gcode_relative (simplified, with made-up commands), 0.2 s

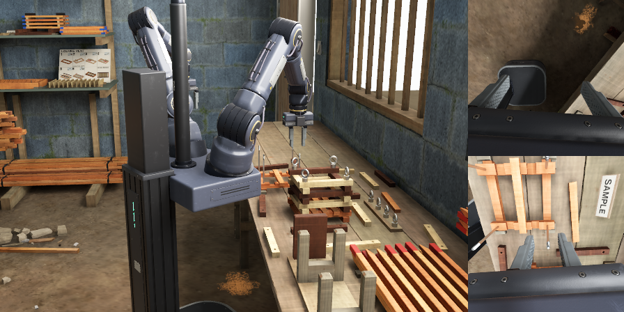R 459 -37 186, 0 0 -100, 89 -45 0, 36. L 241 470 280, 1 -1 -100, 99 -11 1, 110. Base. Camera -852 -1479 670, 55 79 -27, 82 -57 -1

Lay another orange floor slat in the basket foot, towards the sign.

T1 G91 G1 X27.0 Y-30.3 Z-7.9 A0.1 B0.2 C2.3 S35.8
